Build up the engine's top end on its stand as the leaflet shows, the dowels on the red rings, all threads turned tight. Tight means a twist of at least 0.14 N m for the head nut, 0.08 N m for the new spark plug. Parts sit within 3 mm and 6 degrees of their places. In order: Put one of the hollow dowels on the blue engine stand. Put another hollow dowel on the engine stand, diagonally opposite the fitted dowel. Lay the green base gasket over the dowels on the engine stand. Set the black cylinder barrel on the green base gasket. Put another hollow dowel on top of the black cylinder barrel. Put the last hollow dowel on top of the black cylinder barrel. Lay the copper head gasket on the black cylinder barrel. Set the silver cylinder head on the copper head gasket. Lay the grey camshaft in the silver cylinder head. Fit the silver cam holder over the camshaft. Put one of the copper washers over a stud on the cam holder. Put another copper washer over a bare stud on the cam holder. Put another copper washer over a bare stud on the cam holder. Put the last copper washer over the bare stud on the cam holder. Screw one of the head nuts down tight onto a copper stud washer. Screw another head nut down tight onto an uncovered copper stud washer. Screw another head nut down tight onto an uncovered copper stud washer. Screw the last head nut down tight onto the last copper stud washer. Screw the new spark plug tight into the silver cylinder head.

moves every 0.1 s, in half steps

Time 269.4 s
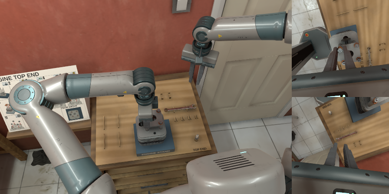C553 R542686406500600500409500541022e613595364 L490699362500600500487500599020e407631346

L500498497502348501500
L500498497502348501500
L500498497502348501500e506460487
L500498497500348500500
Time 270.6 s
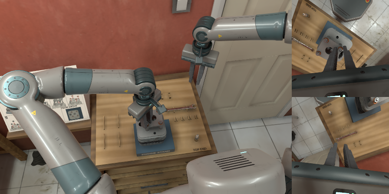C553 R542686406500600500409500541022e613595364 L490699362500600500440500420020e410614340

hold
L501498498500490500480
hold
hold
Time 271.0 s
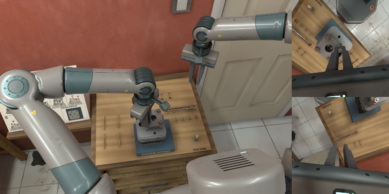C553 R542686406500600500409500541022e613595364 L490699362500600500452500413012e410613339

hold
L501498498502504501500
L501498498502540501500
L501498498500584500500e497522510
L501498498500622500500
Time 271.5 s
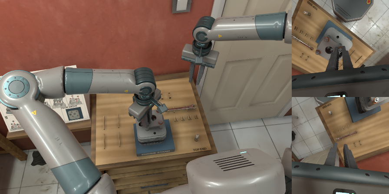C553 R542686406500600500409500541022e613595364 L490699362500600500432500426012e410614340

L501498498500640500500
L501498498500648500500
L501498498500650500500e489544517
L501498498500652500500
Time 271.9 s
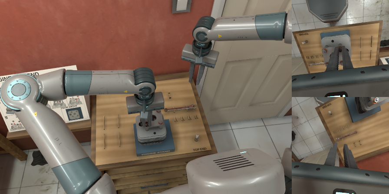C553 R542686406500600500409500541022e613595364 L490699362500600500401500485012e408620343

L501498498500652500500
L501498498500652500500e493540515
L501498498500652500500
L501498498500652500500
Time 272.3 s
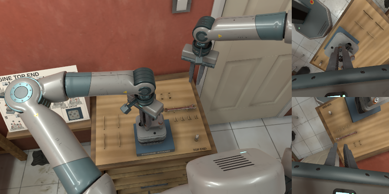C553 R542686406500600500409500541022e613595364 L490699362500600500427500569012e407626345

L501498498500652500500e494540513
L501498498500652500500
L501498498500652500500
L501498498500652500500e497540513
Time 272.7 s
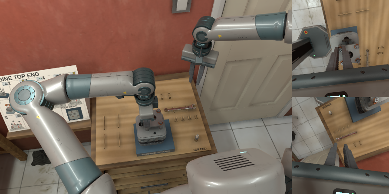C553 R542686406500600500409500541022e613595364 L490699362500600500499500600012e406632347

L501498498500652500500
L501498498500652500500
L501498498500652500500e501534511
L501498498500652500500
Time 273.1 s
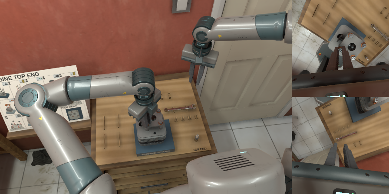C553 R542686406500600500409500541022e613595364 L490699362500600500571500570012e406638349

L501498498500652500500
L501498498500652500500
L501498498500652500500e505536512
L501498498500652500500
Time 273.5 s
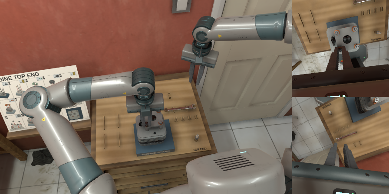C553 R542686406500600500409500541022e613595364 L490699362500600500600500497012e407644350

L501498498500652500500
L501498498500652500500e507536511
L501498498500648500500
L501498498500612500500
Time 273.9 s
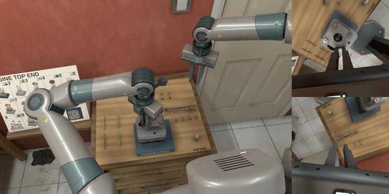C553 R542686406500600500409500541022e613595364 L489699362500600500568500427012e408649352

L501498498500568500500
hold
L501498498500512500500
hold
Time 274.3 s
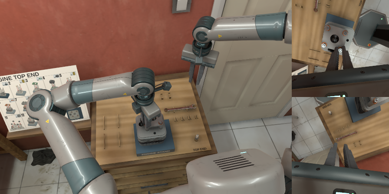C553 R542686406500600500409500541022e613595364 L489699362500600500552500415012e408651353

hold
hold
L501498498500500500510
L501498498500500500508
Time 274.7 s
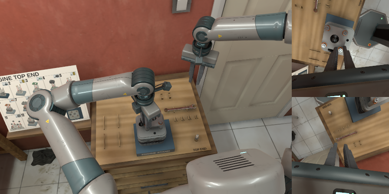C553 R542686406500600500409500541022e613595364 L490699362500600500552500414021e408651353

hold
hold
L501498496500494500500
L501498496500460500500
L501498498500416500500e495478493
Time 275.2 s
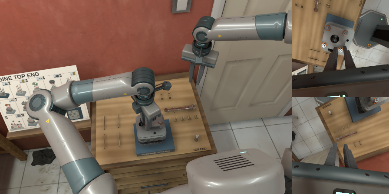C553 R542686406500600500409500541022e613595364 L490699362500600500555500417020e408651353

L501498498500378500500
L501498498500360500500
L500498497500352500500e492468488
L501498498500350500500
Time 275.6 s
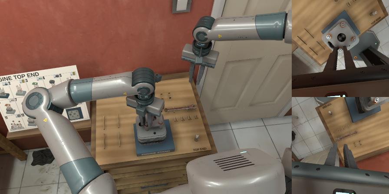C553 R542686406500600500409500541022e613595364 L490699362500600500592500460020e407646351

L501498498500348500500
L501498498500348500500e496466489
L501498498500348500500
L501498498500348500500
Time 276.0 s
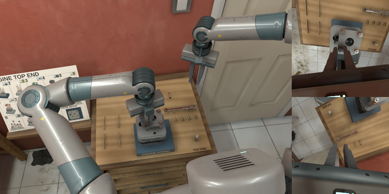C553 R542686406500600500409500541022e613595364 L490699362500600500588500547020e407640350

L500498497500348500500e497466487
L500498497500348500500
L500498497500348500500
L501498498501348498500e503464487
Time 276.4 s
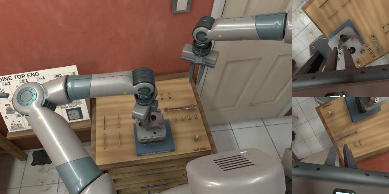C553 R542686406500600500409500541022e613595364 L490699362500600500528500596020e406635348

L501498498500346500500
L501498498500346500500
L501498498500348500500
L501498498502348501500e505462488
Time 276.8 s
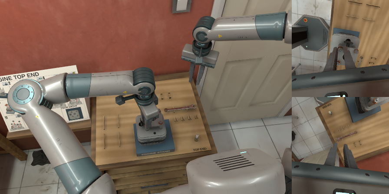C553 R542686406500600500409500541022e613595364 L490699362500600500458500591020e407630346

L501498498502348501500
L500498497502348501500
L501498496500348500500e509460486
L500498497500348500500
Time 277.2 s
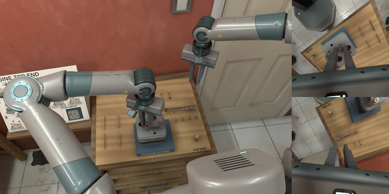C553 R542686406500600500409500541022e613595364 L490699362500600500403500523020e408624344

L501498498500348500500
L501498498502348501500
L501498498502348501500e512458486
L501498498502352501500
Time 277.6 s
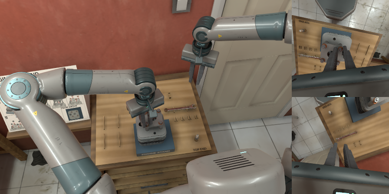C553 R542686406500600500409500541022e613595364 L490699362500600500416500446020e409617342

L500498497500388500500
L500498497500432500500
hold
L501498498500488500480
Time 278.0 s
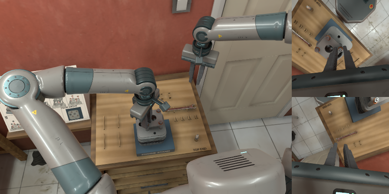C553 R542686406500600500409500541022e613595364 L489699362500600500450500413020e410613340

hold
hold
hold
L501498498500506500500
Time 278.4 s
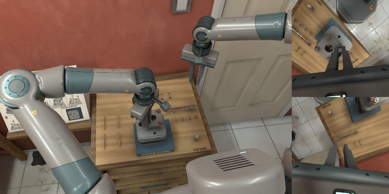C553 R542686406500600500409500541022e612595364 L489699362500600500452499412012e410613340

L501498498500542500500
L501498498500584500500e492524509
L501498498500622500500
L501498498500640500500
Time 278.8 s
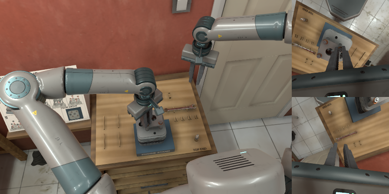C553 R542686406500600500409500541022e613595364 L489699362499600500420500440012e409616341

L501498498500648500500e489544517
L501498498500650500500
L501498498500652500500
L501498498500652500500e490542515
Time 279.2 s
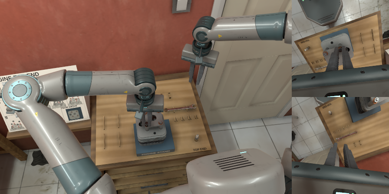C553 R542686406500600500409500541022e613595364 L490699362500600500401499515012e408622343

L501498498500652500500
L501498498500652500500
L501498498500652500500e494540513
L501498498500652500500
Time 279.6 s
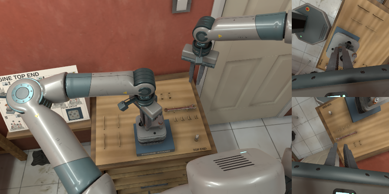C553 R542686406500600500409500541022e613595364 L490699362500600501442500582012e407628345

L501498498500652500500
L501498498500652500500e497540513
L501498498500652500500
L501498498500652500500
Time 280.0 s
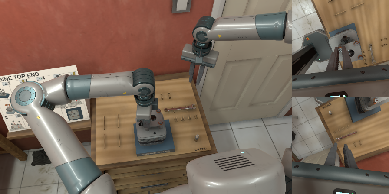C553 R542686406500600500409500541022e613595364 L490699362500600500509500600012e406634347

L501498498500652500500e501536511
L501498498500652500500
L501498498500652500500
L501498498499652502500e504536514
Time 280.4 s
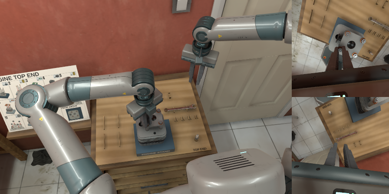C553 R542686406500600500409500541022e613595364 L490699362501600500584499555012e406640349

L501498498499652502500
L501498498500652500500
L501498498500652500500e504534511
L501498498500654500500
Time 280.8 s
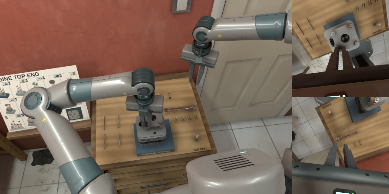C553 R542686406500600500409500541022e613595364 L489699362500600500597500478012e407645351

L501498498500654500500
L501498498500648500500e507534511
L501498498500612500500
L501498498500568500500
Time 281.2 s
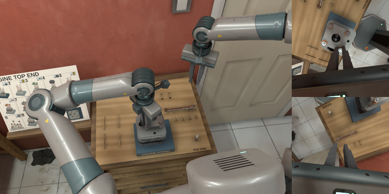C553 R542686406500600500409500541022e613595364 L489699362500600499558500419012e408650352

hold
hold
hold
hold
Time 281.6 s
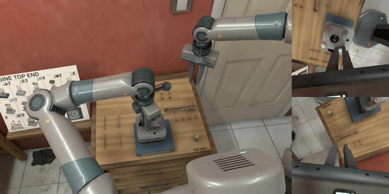C553 R542686406500600500409500541022e613595364 L489699362500600499552500414012e408651353

L501498498500500500510
L501498498500500500508
hold
hold
L503498497500496500500
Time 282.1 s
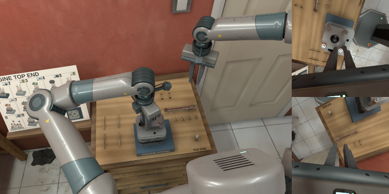C553 R542686406500600500409500541022e613595364 L490699362500600499552500414020e408651353

L503498497500460500500
L501498498500416500500
L501498498500378500500e496474492
L500498497500358500500
